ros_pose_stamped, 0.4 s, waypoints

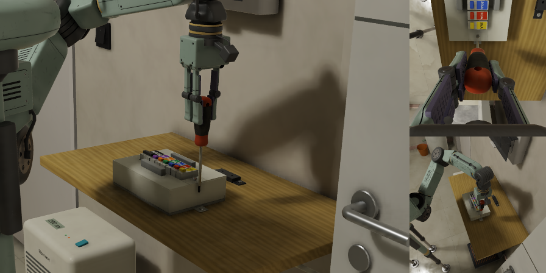R 537 -237 204, 0 1 -100, 94 -35 0, 30. Base. Camera -564 -897 543, 82 49 -29, 52 -85 3
pose: {position: {x: 0.5368, y: -0.2374, z: 0.2045}, orientation: {x: -0.822, y: -0.570, z: -0.001, w: 0.003}}
gripper: {position: 0.0302}
base: {forward: 0.0000, left: 0.0000, turn_left: 0.000}

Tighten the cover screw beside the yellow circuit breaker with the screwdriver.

pose: {position: {x: 0.5367, y: -0.2374, z: 0.2194}, orientation: {x: -0.819, y: -0.573, z: -0.005, w: 0.006}}
gripper: {position: 0.0203}
base: {forward: -0.0001, left: 0.0001, turn_left: 0.000}
